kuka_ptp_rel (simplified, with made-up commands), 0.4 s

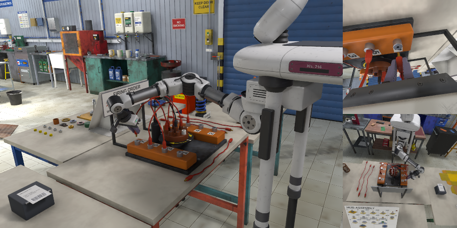R joints 6 108 -107 77 87 -108 138, 800 180 147, 18 -59 -79, 96 29 0, 16. Torso joints 620. Base. Camera -256 992 662, 67 -68 -31, -72 -69 -4

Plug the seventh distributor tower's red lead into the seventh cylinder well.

PTP_REL {A1 0.10, A2 -0.62, A3 -0.50, A4 0.20, A5 -0.75, A6 0.32, A7 0.29}
GRIP(0.0)
